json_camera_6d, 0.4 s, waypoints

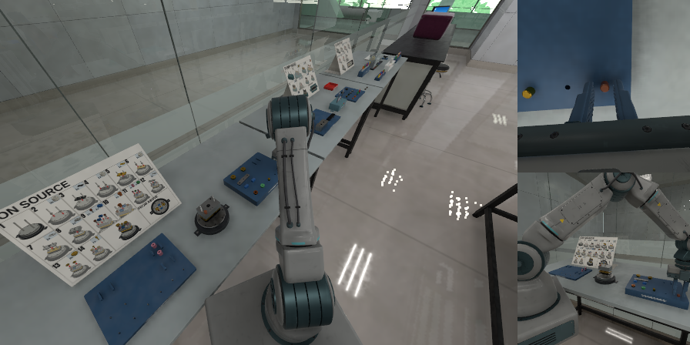R 110 -31 939, 0 70 71, 62 -56 55, 24. Base. Camera 698, 0 -70 -71
{"arm": {"position": [0.110, -0.031, 0.939], "rotation": [-0.786, -0.439, 0.435, 0.618, -0.559, 0.553], "gripper": 0.024}, "base": [0.000, 0.000, 0.000]}

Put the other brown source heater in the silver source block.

{"arm": {"position": [0.110, -0.029, 0.942], "rotation": [-0.786, -0.440, 0.434, 0.618, -0.561, 0.551], "gripper": 0.024}, "base": [0.000, 0.000, 0.000]}
